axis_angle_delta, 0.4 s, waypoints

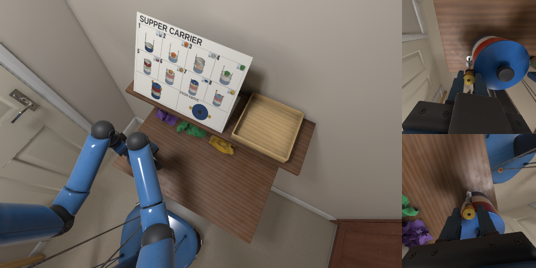R 411 116 178, 0 0 -100, -99 12 0, 34. L 388 248 178, 0 0 -100, -26 -97 0, 22. Base. Camera 293 -184 1037, 36 17 -92, 47 -88 2

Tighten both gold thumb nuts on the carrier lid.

right position: 0.0 0.0 0.1; rotation: 0.00 0.00 1.00 46.2
left position: 0.0 0.0 0.0; rotation: 0.51 -0.31 -0.80 0.2; gripper: 1.6
base: 0.0 0.0 0.0
